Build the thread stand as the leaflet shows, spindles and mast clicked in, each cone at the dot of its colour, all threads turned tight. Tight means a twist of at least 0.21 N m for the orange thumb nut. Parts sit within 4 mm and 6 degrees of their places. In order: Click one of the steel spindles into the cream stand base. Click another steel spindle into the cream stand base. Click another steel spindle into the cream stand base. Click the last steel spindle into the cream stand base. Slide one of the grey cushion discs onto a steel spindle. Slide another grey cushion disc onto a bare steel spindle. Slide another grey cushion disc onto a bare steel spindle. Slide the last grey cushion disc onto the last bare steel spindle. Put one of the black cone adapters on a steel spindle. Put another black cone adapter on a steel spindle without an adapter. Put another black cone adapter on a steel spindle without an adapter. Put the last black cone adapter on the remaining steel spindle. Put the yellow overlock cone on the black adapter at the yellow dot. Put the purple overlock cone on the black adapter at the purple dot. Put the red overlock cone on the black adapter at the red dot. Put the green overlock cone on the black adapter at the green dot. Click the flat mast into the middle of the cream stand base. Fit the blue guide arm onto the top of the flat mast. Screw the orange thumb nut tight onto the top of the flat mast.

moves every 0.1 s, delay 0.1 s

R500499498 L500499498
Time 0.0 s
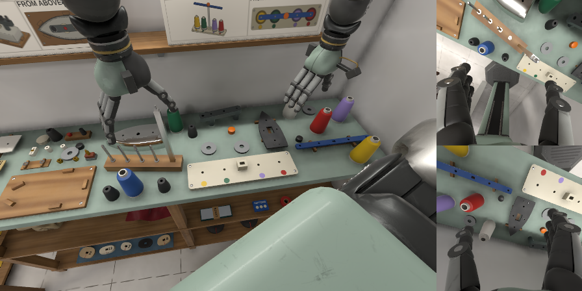C551 R570591373500600499416499446126t500425645i523574647m500574647r477574647e605500309 L459576331500600500584500554126t500576645i523426647m500426647r477426647e425492262

L496503493501501501500
L491509484503502502500
L485517473506503504500
L479523465509505506500
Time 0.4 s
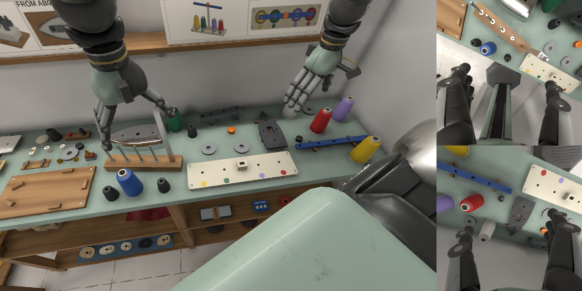C551 R570592373499600499416499446126t500425645i523574647m500574647r477574647e605500309 L457579327498600503585500552126t500576645i523426647m500426647r477426647e421492260

L477527460511506507500
L479527459513506507500
L482523462512506505500
L485514469509504503500
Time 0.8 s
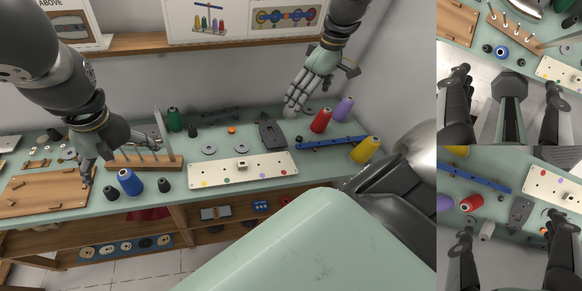C551 R570591373499600499416499446126t500425645i523574647m500574647r477574647e605500309 L448590311489597521590501544126t500576645i523426647m500426647r477426647e405493250

L489507478505502502500
L494503487
hold
L499500498500500500500
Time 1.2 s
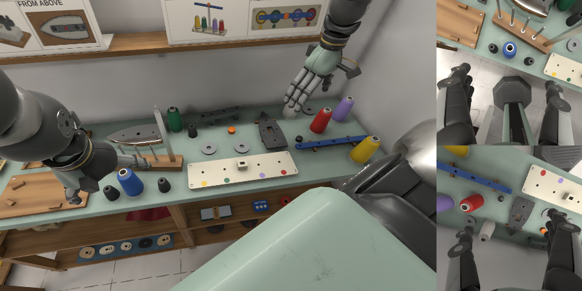C551 R570591373499600499416499446126t500425645i523574647m500574647r477574647e605500309 L444593304487595528591500542126t500576645i523426647m500426647r477426647e398494244

hold
hold
L500499498
hold
hold
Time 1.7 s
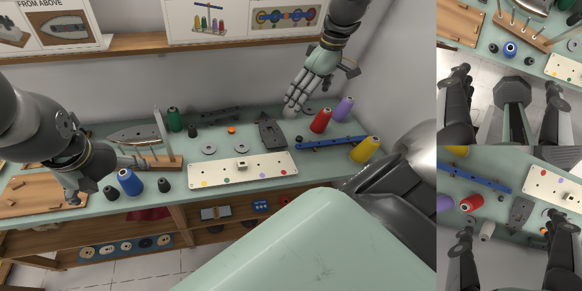C551 R570591373500600499416499446126t500425645i523574647m500574647r477574647e605500309 L444593303487595528591500542126t500576645i523426647m500426647r477426647e398494243

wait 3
L499499497
Le503497499
hold
hold
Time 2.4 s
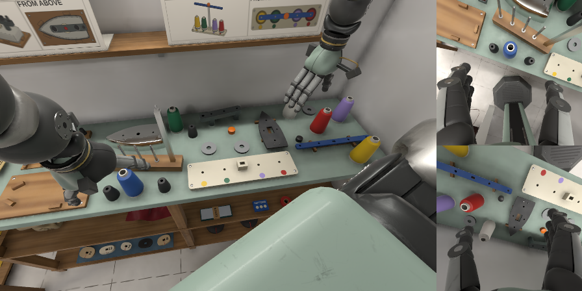C551 R570591373500600499416499446126t500425645i523574647m500574647r477574647e605500309 L444593303487595528591500542126t500576645i523426647m500426647r477426647e398493243

hold
B500500495
B500500483
B501500467
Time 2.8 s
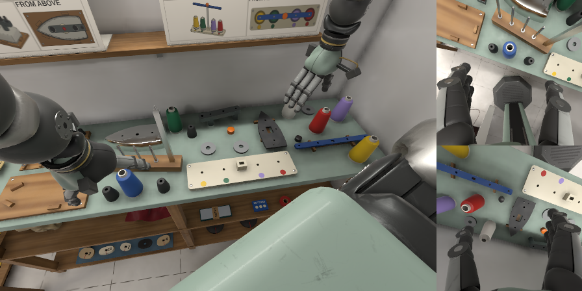C551 R570592373500600499416499446126t500425645i523574647m500574647r477574647e605500310 L444593303487595528591500542126t500576645i523426647m500426647r477426647e398493242

R501499499 B501499453
L501499499 B501499441
B501499435
B501500431
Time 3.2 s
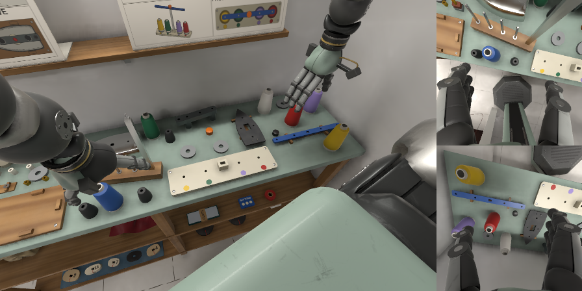C551 R571592373500600499416499446126t500425645i523574647m500574647r477574647e603500312 L444593303487595528591500542126t500576645i523426647m500426647r477426647e398493240

B501500433
B501499438
B500499450
B500500463
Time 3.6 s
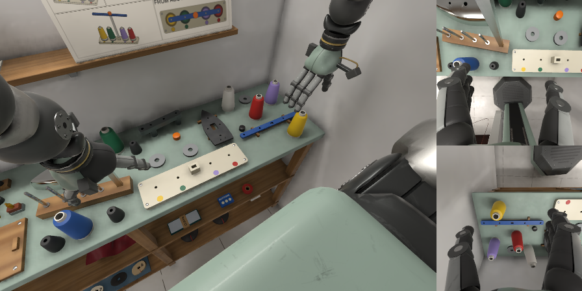C551 R570591373499600499416499446126t500425645i523574647m500574647r477574647e603500311 L443593303487595528591500542126t500576645i523426647m500426647r477426647e398493241

B500500480
hold
hold
hold
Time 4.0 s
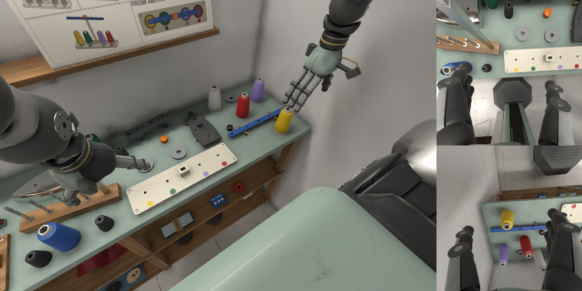C551 R570592373499600499416499446126t500425645i523574647m500574647r477574647e605500309 L443593303487595528591500542126t500576645i523426647m500426647r477426647e398493243

hold
hold
hold
hold
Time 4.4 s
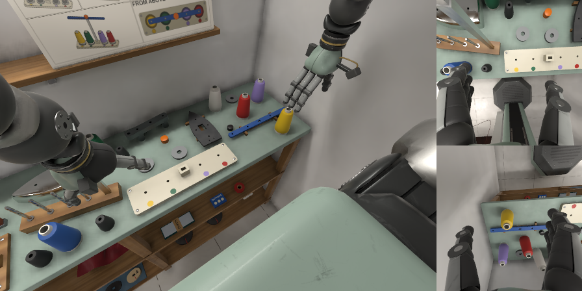C551 R570592373499600499416499446126t500425645i523574647m500574647r477574647e605500309 L444593303487595528591500542126t500576645i523426647m500426647r477426647e398493243

hold
R491504491499507501500
R484509483498514503500
R482510482497516506500
R484508484497516509500
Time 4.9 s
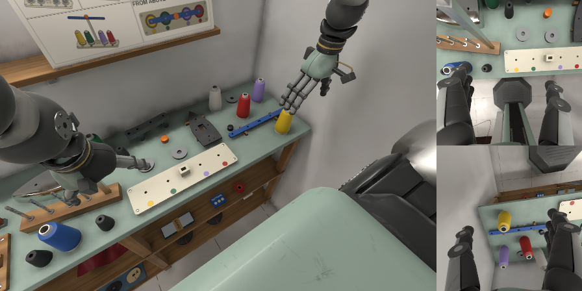C551 R567594370498600498411497455126t500425645i523574647m500574647r477574647e607502309 L444593303487595528591500542126t500576645i523426647m500426647r477426647e398493243

R486508485496516510500
R487508486495515510500
R488508487495515509500
R487508487494515509500
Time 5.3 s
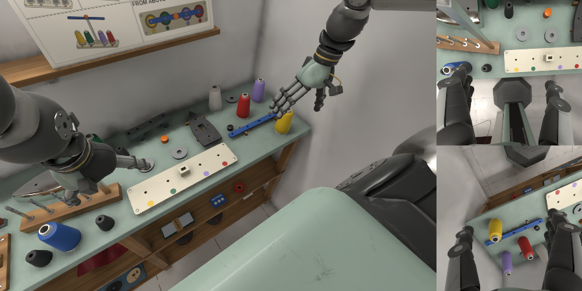C551 R560598364483598494404482477126t500425645i523574647m500574647r477574647e615512308 L443593303487595528591500542126t500576645i523426647m500426647r477426647e398493243

R487508487493515508500
R487509488492515506500
R487509488491516504500
R486510488491516502500
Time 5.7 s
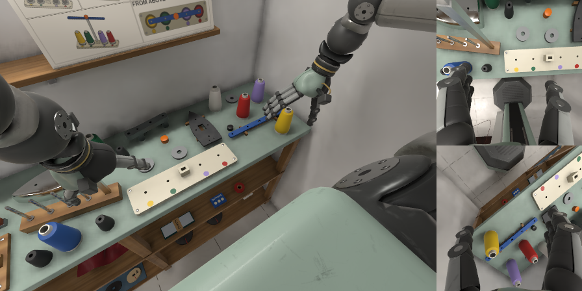C551 R555601359470595489405470502126t500425645i523574647m500574647r477574647e620520306 L443593303487595528591500542126t500576645i523426647m500426647r477426647e398493243

R486510489490516500500
R486511492490515498500
R487512497491514496500e492512519
R489512501492513494500e488503520
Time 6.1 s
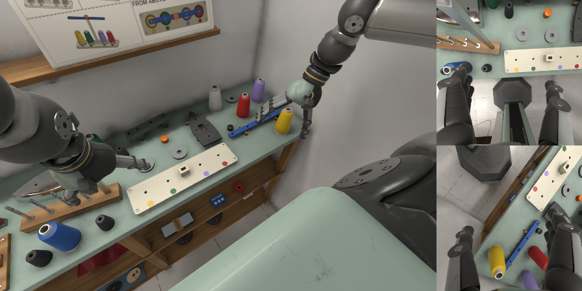C551 R549606355467593483408473529126t500425645i523574647m500574647r477574647e620527310 L443593303487595528591500542126t500576645i523426647m500426647r477426647e398493243

R489510502493513494500e484494519
R488505500494511494500e483486516
R492498492495511493500e486485510
R496493484495511492500e491488504
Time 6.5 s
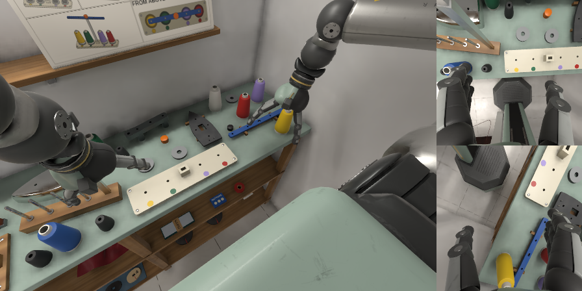C551 R544611356472594478414486549126t500425645i523574647m500574647r477574647e614525318 L443593303487595528591500542126t500576645i523426647m500426647r477426647e398493243

R497491478496508492500e495491501
R495494475498504493500
R495497482499501496500
R496498490
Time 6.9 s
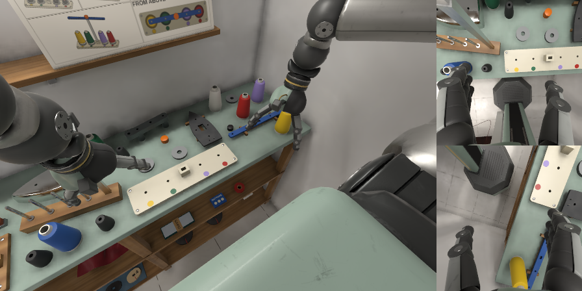C551 R542609348481595476419499559126t500425645i523574647m500574647r477574647e612521318 L444593303487595528591500542126t500576645i523426647m500426647r477426647e398493243

R498499496
R499499498500500500500
hold
hold
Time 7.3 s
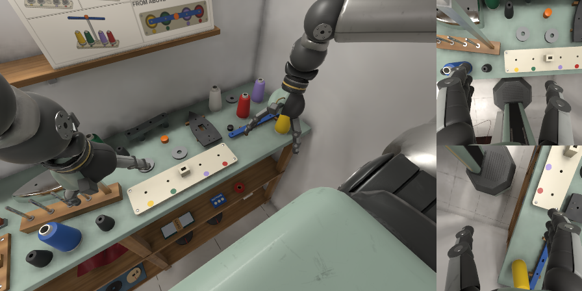C551 R541608346482595475419500559126t500425645i523574647m500574647r477574647e611520318 L444593303487595528591500542126t500576645i523426647m500426647r477426647e398493243

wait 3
R500499498
R500498497
hold
R500499498
hold
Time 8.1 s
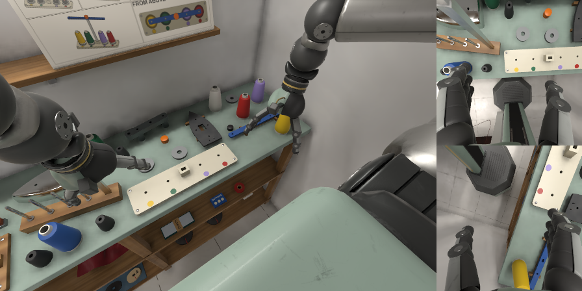C551 R541608345482595475419500559126t500425645i523574647m500574647r477574647e612520318 L444593303487595528591500542126t500576645i523426647m500426647r477426647e398493243

hold
R499500500
R497502502502501501500
R495505505504502503500
R492507508506503505500e506511498
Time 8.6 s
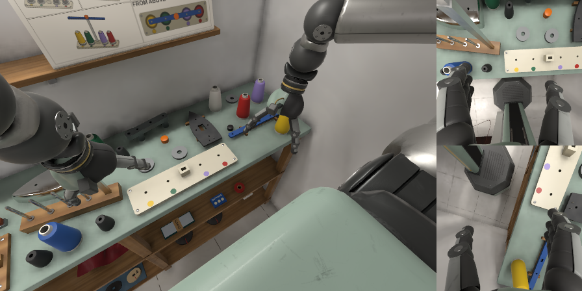C551 R540609346481595477420498560126t500425645i523574647m500574647r477574647e612521319 L444593303487595528591500542126t500576645i523426647m500426647r477426647e398493243

R488510512508504506500
R482511516510506508500
R477511518511507510500
R472510521512508512500
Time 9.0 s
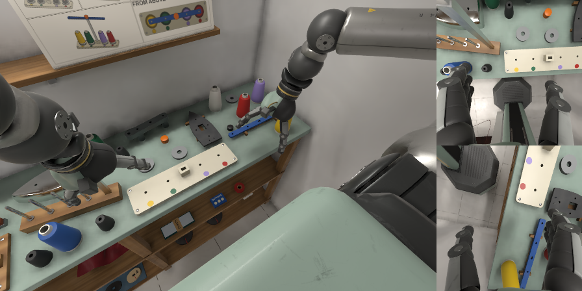C551 R534614353469595490425482564126t500425645i523574647m500574647r477574647e615528318 L444593303487595528591500542126t500576645i523426647m500426647r477426647e398493243

R465508523513510514500
R459504524513512515500
R452499524513514517500
R447493524513516520500e497545508
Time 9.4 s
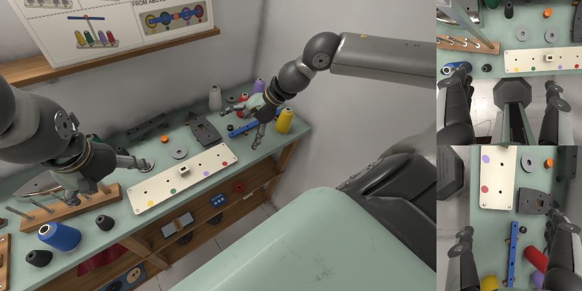C551 R518617364451586513442456569126t500425645i523574647m500574647r477574647e618542319 L443593303487595528591500542126t500576645i523426647m500426647r477426647e398493243

R443486522512517522500e492543509
R441477519510518523500e484543513
R440470514508518524500e479543515
R441465509506519525500e473542517
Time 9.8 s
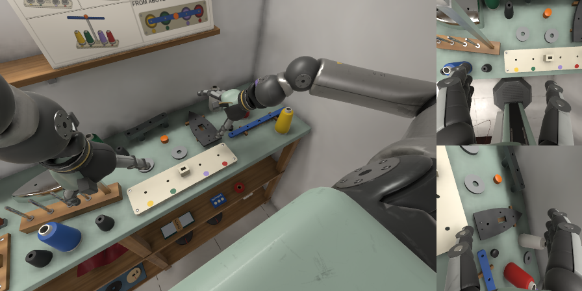C551 R489608375432559543485431571126t500425645i523574647m500574647r477574647e612567325 L443593303487595528591500542126t500576645i523426647m500426647r477426647e398493243

R443460503504519526500e467540518
R447457497501519526500e461533521
R455458494498520525500e458529521
R467464493495520523500e459524518
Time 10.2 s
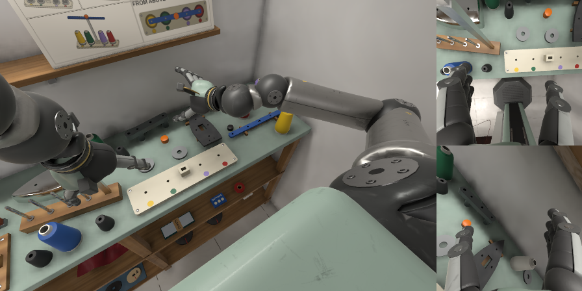C551 R468590376430533564531433568126t500425645i523574647m500574647r477574647e596581333 L444593303487595528591500542126t500576645i523426647m500426647r477426647e399493243

R479472495492521522500e462519514
R493484499490522519500e468517509
R504495500487524516500e471516506
R510503499485524514500e475515505
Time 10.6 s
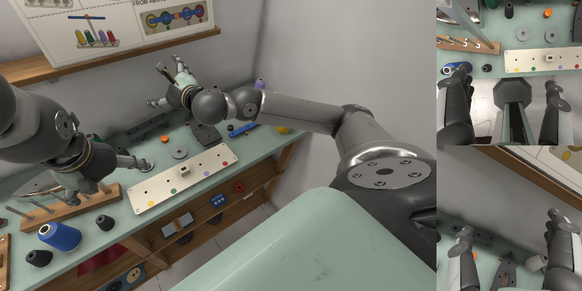C551 R463583376443525578565455561126t500425645i523574647m500574647r477574647e585587337 L444593303487595528591500542126t500576645i523426647m500426647r477426647e399493243

R512509497485522512500e479510504
R513515493484521510500e479509504
R513515491485519509500e481506503
R511518487485517507500e482507502
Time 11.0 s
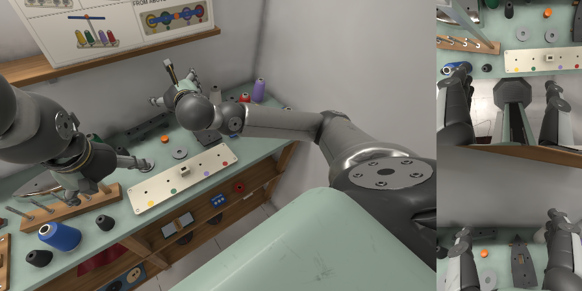C551 R469588375465537586588482544126t500425645i523574647m500574647r477574647e575593338 L444593303487595528591500542126t500576645i523426647m500426647r477426647e399493243

R509517486486514505500e483506501
R507515486488512504500e485506501
R506513487490510503500e488505501
R505510489492507502500e490505499
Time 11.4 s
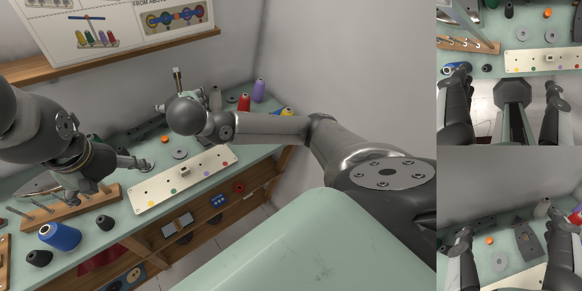C551 R473596369479553582596498526126t500425645i523574647m500574647r477574647e568596339 L444593303487595528591500542126t500576645i523426647m500426647r477426647e399493243

R503507491494505501500e493504499
R501504494e495502500
hold
hold
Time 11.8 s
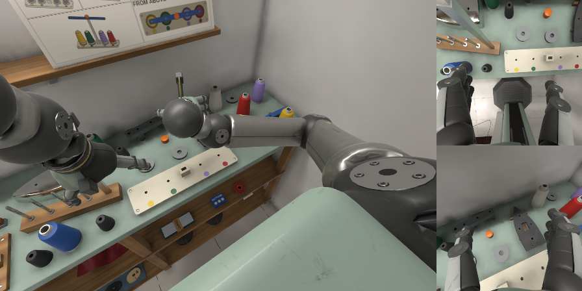C551 R474599367482557580598500522126t500425645i523574647m500574647r477574647e566596339 L444593303487595528591500542126t500576645i523426647m500426647r477426647e399493243

R500498499500500500500
hold
hold
Re498513492
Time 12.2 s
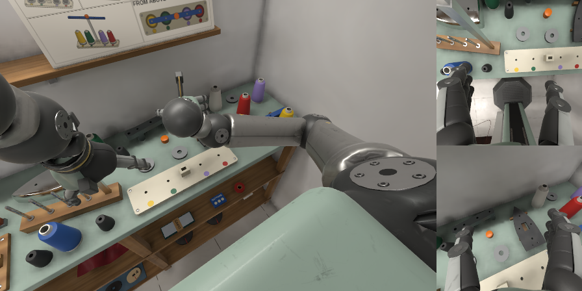C551 R474598367482558580598500522126t500425645i523574647m500574647r477574647e566596339 L444593303487595528591500542126t500576645i523426647m500426647r477426647e399493243

Re495524484
Re493527481
R499499498e492525482
Re490525481
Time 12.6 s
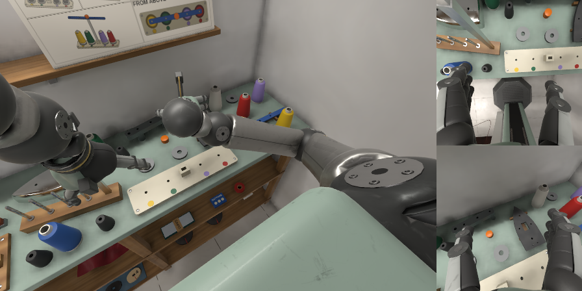C551 R474599367482558580598500522126t500425645i523574647m500574647r477574647e564604334 L444593303487595528591500542126t500576645i523426647m500426647r477426647e399493243

Re488524480
Re486523479
R500498499e484522479
Re482520480
